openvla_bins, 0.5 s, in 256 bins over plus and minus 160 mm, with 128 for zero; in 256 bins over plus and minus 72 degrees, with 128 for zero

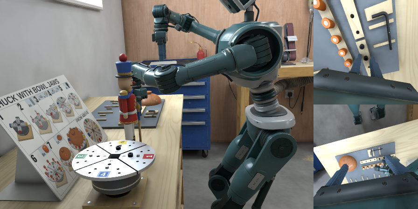R 29 -226 1284, 6 96 26, -13 27 -96, 110. L -95 41 1250, 5 96 26, 80 12 -58, 25. Base. Camera 403, -6 -96 -26

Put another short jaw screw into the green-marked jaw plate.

128 128 128 128 128 128 255 128 125 127 128 128 128 0 128 128 128
